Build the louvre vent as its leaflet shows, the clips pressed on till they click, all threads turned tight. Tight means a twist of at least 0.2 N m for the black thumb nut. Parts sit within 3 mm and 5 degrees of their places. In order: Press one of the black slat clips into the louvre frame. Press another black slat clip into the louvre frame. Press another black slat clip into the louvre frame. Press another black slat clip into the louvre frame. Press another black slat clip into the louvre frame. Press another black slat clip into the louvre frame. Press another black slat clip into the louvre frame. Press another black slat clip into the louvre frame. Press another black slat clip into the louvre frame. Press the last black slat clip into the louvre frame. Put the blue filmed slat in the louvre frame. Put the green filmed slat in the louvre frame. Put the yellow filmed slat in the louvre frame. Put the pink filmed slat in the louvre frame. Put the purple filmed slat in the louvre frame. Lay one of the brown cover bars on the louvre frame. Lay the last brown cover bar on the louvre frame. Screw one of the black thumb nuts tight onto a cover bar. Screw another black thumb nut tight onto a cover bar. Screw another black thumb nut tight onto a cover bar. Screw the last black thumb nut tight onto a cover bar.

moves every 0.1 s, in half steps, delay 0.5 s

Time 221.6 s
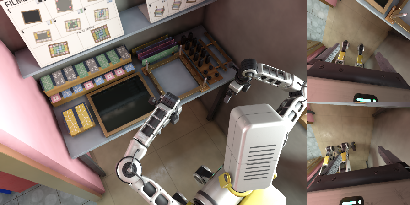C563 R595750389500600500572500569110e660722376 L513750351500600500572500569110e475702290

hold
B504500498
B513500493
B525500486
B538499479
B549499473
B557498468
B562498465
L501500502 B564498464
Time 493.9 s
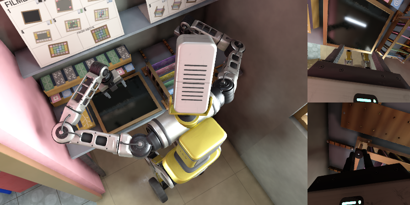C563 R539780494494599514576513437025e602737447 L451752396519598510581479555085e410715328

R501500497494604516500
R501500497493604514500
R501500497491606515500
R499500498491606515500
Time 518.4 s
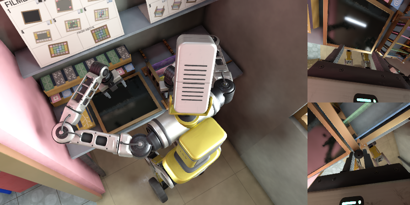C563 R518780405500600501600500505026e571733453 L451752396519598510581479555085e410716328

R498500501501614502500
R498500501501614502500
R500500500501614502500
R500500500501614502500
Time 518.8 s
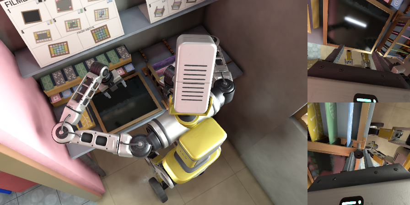C563 R518780405500600500570500429026e571734453 L451752396519598510581479555085e410716328

R500500500501614502500
R500500500500612500500e500500500
R500500500500612500500
R500500500500614500500
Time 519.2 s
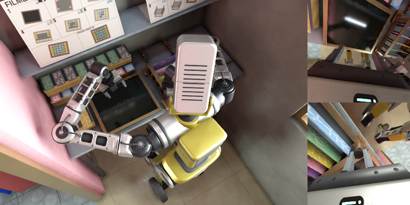C563 R518780405500600500505500400026e571735453 L451752396519598510581479555085e410715328

R501500502500614500500
R501500502500606500510
R501500502500568500509
R500500500
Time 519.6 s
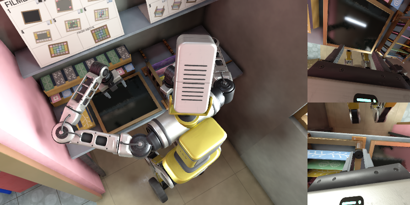C563 R518780405500600500429500429026e571736453 L451752396519598510581479555085e410715328

hold
hold
hold
R500500500500454500500
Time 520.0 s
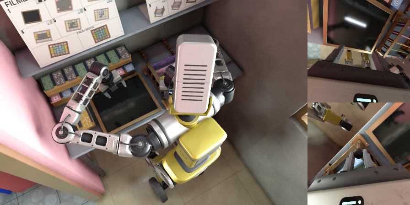C563 R518780405500600500400500504026e571738452 L451752396519598510581479555085e410715328

R500500500500408500500
R500500500500388500500
R500500500500386500500
R500500500500386500500e501488502
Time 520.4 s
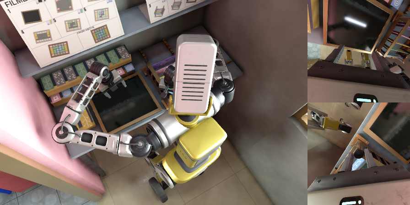C563 R518780405500600500403500524035e571738452 L451752396519598510581479555085e410715328

R500500500500388500500
R500500500500388500500
R500500500500386500500
R500500500500386500500
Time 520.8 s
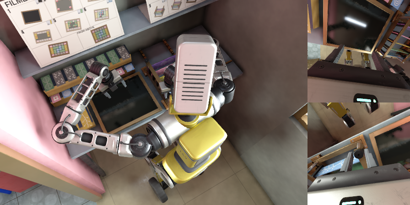C563 R518780405500600500404500471035e571737452 L451752396519598510581479555085e410715328

R500500500500386500500
R500500500500388500500
R500500500500388500500
R500500500500386500500e501486502
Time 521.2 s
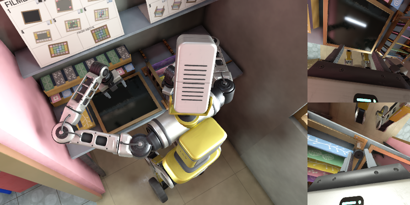C563 R518780405500600500467500406035e571736453 L451752396519598510581479555085e410715328

R500500500500386500500
R500500500502386499500
R500500500502388499500
R500500500500388500500
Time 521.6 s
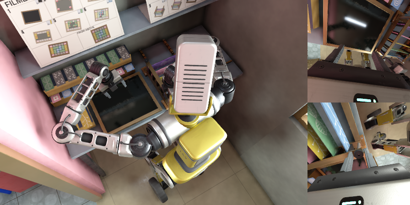C563 R518780405500600500538500408035e571735453 L451752396519598510581479555085e410715328

R500500500500386500500
R500500500500386500500
R500500500500386500500
R500500500501388497500
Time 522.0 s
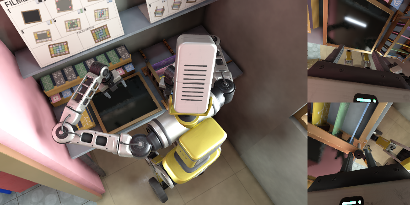C563 R518780405500600501597500477035e571733453 L451752396519598510581479555085e410716328

R500500500502388499500
R500500500500386500500
R500500500500394500500e503492501
R500500500500434500500
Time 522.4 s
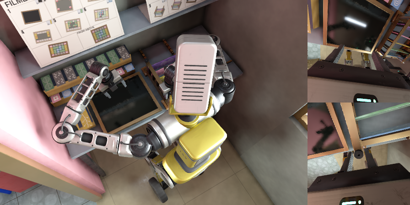C563 R518780405499600500583500556035e571733453 L451752396519598510581479555085e410716328

R500500500500474500500
hold
R500500500500500500465
hold
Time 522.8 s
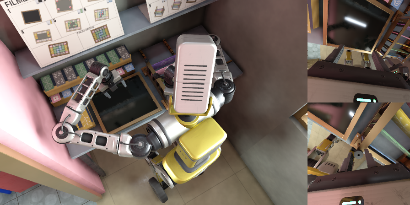C563 R518780405500600500524500597035e571732453 L451752396519598510581479555085e410716328

hold
hold
hold
hold
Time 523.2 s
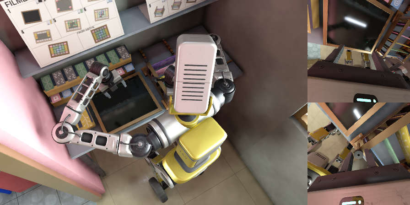C563 R518780405499600500494500600035e572731453 L451752396519598510581479555085e410715328

R500500500500544500500
R500500500500588500500
R500500500500606500500
R500500500500606500500
R500500500500606500500
R500500500500608500500e501500502
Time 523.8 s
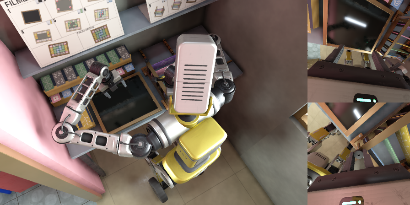C563 R518780405499600500494500600026e571731453 L451752396519598510581479555085e410715328

R500500500500608500500
R500500500498606501500
R500500500498606501500
R500500500500608500500
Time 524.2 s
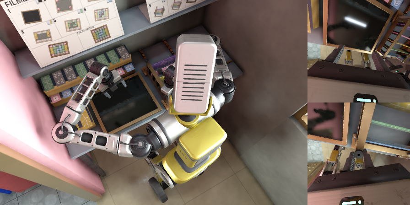C563 R518780405500600500568500574026e571733453 L451752396519598510581479555085e410715328

R500500500500608500500
R500500500501606502500e500498500
R500500500501606502500
R500500500501608502500
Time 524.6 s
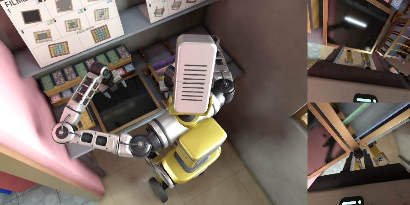C563 R518780405500600500600500504026e571733453 L451752396519598510581479555085e410715328

R500500500501608502500
R500500500501606502500
R500500500500606500500
R500500500500608500500
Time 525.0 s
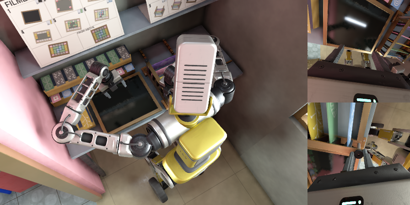C563 R518780405500600500573500432026e571734453 L451752396519598510581479555085e410716328

R500500500500608500500
R500500500500610500500e500500500
R500500500500610500500
R500500500501602502500
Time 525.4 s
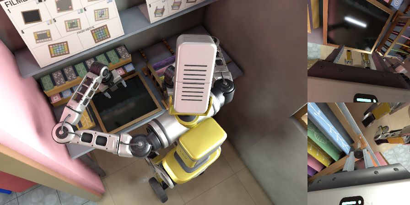C563 R518780405500600500514500401026e571735453 L451752396519598510581479555085e410716328

R501500502500564500500
R499500503500526500500
hold
hold
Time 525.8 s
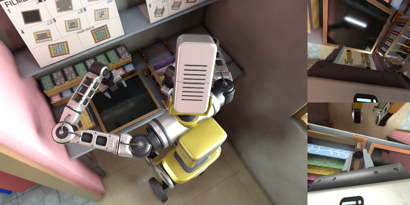C563 R518780405500600500440500420027e571736453 L451752396519598510581479555085e410715328

R501500502500504500515
hold
R500500500
R499500498500500500500
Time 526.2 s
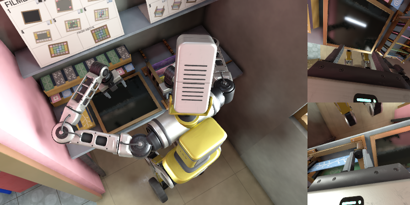C563 R518780405500600500410500456024e571737452 L451752396519598510581479555085e410715328

hold
R500500500
hold
hold
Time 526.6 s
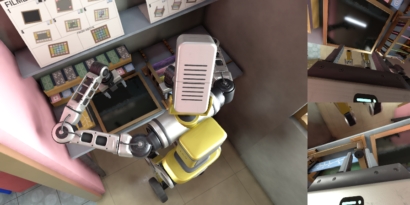C563 R518780405500600500409500458039e571737453 L451752396519598510581479555085e410715328

R501478502500482500500
R506456508500460500500e507464506
R523440527500436500500e540438506
R542438547500422500500e578442503
R560460563499426503500
R572486575499438503500
